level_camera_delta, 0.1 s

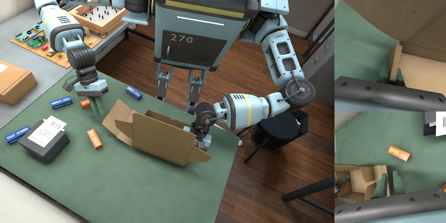R -187 660 440, 25 84 -47, -89 39 23, 16. L 175 755 313, -14 91 -39, -94 0 34, 9. Base. Camera 777, 10 82 57, 99 -12 0

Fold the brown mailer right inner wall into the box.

R505535497491499492500 L499506500499500500497 B500500500
